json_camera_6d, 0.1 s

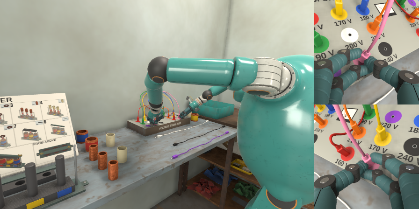R 171 80 1285, -77 62 16, 28 10 96, 0, tips 0 -6 143, 12 13 148, -12 -4 142. L -10 105 1120, -1 51 86, 96 -24 16, 0, tips 0 5 142, 12 -14 147, -12 3 142. Base. Camera 411, 5 -98 -21
{"right": {"position": [0.171, 0.080, 1.285], "rotation": [-0.572, -0.783, 0.246, 0.280, 0.096, 0.955], "gripper": 0.000, "thumb": [0.000, -0.006, 0.143], "index": [0.012, 0.013, 0.148], "middle": [-0.012, -0.004, 0.142]}, "left": {"position": [-0.010, 0.105, 1.120], "rotation": [-0.291, -0.824, 0.486, 0.957, -0.243, 0.160], "gripper": 0.000, "thumb": [0.000, 0.005, 0.142], "index": [0.012, -0.014, 0.147], "middle": [-0.012, 0.003, 0.142]}, "base": [0.000, 0.000, 0.000]}

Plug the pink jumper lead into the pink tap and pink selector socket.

{"right": {"position": [0.172, 0.084, 1.285], "rotation": [-0.580, -0.774, 0.253, 0.283, 0.100, 0.954], "gripper": 0.000, "thumb": [0.000, -0.008, 0.143], "index": [0.012, 0.015, 0.148], "middle": [-0.012, -0.002, 0.142]}, "left": {"position": [-0.010, 0.109, 1.120], "rotation": [-0.296, -0.817, 0.495, 0.955, -0.247, 0.162], "gripper": 0.000, "thumb": [0.000, 0.007, 0.142], "index": [0.012, -0.016, 0.147], "middle": [-0.012, 0.001, 0.142]}, "base": [0.000, 0.000, 0.000]}
